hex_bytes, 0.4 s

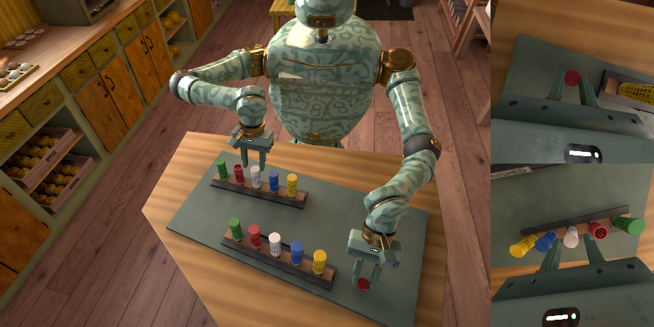R -47 674 608, -6 99 -15, -93 0 36, 43. L 208 759 279, -19 87 -46, -93 0 38, 27. Base. Camera 808, -8 74 67, 99 11 0

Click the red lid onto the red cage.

85FB2D6A78008008008C3796B935397177FE99AD40800800800
